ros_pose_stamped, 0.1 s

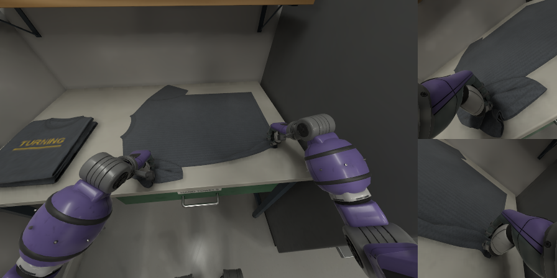R 533 -319 815, 1 0 -100, 100 0 1, 0, tips 17 43 122, 21 58 125, 4 59 125, -12 55 122. L 444 184 815, 1 0 -100, -100 0 -1, 0, tips 16 -43 122, 20 -59 125, 4 -56 124, -12 -55 122. Base. Head -6 49. Camera 171 -8 1286, 66 -6 -75, -10 -100 0
right_pose: {position: {x: 0.5326, y: -0.3194, z: 0.8153}, orientation: {x: 0.706, y: 0.709, z: 0.001, w: 0.004}}
right_gripper: {position: 0.0004}
right_thumb: {thumb_x: 0.0166, thumb_y: 0.0432, thumb_z: 0.1217}
right_index: {index_x: 0.0213, index_y: 0.0579, index_z: 0.1247}
right_middle: {middle_x: 0.0042, middle_y: 0.0593, middle_z: 0.1246}
right_ring: {ring_x: -0.0124, ring_y: 0.0546, ring_z: 0.1218}
left_pose: {position: {x: 0.4438, y: 0.1837, z: 0.8152}, orientation: {x: -0.706, y: 0.708, z: -0.002, w: 0.002}}
left_gripper: {position: 0.0000}
left_thumb: {thumb_x: 0.0163, thumb_y: -0.0435, thumb_z: 0.1220}
left_index: {index_x: 0.0203, index_y: -0.0591, index_z: 0.1249}
left_middle: {middle_x: 0.0036, middle_y: -0.0564, middle_z: 0.1240}
left_ring: {ring_x: -0.0124, ring_y: -0.0545, ring_z: 0.1217}
base: {forward: 0.0000, left: 0.0000, turn_left: 0.000}
head: {pan: -0.099, tilt: 0.851}

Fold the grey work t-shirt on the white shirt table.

right_pose: {position: {x: 0.5335, y: -0.3195, z: 0.8168}, orientation: {x: 0.706, y: 0.708, z: -0.001, w: 0.002}}
right_gripper: {position: 0.0000}
right_thumb: {thumb_x: 0.0188, thumb_y: 0.0654, thumb_z: 0.1106}
right_index: {index_x: 0.0203, index_y: 0.0432, index_z: 0.1182}
right_middle: {middle_x: 0.0041, middle_y: 0.0520, middle_z: 0.1212}
right_ring: {ring_x: -0.0124, ring_y: 0.0544, ring_z: 0.1218}
left_pose: {position: {x: 0.4459, y: 0.1845, z: 0.8187}, orientation: {x: -0.707, y: 0.707, z: -0.002, w: 0.003}}
left_thumb: {thumb_x: 0.0187, thumb_y: -0.0668, thumb_z: 0.1103}
left_index: {index_x: 0.0204, index_y: -0.0431, index_z: 0.1183}
left_middle: {middle_x: 0.0040, middle_y: -0.0511, middle_z: 0.1218}
left_ring: {ring_x: -0.0124, ring_y: -0.0544, ring_z: 0.1217}
base: {forward: 0.0000, left: 0.0001, turn_left: 0.000}
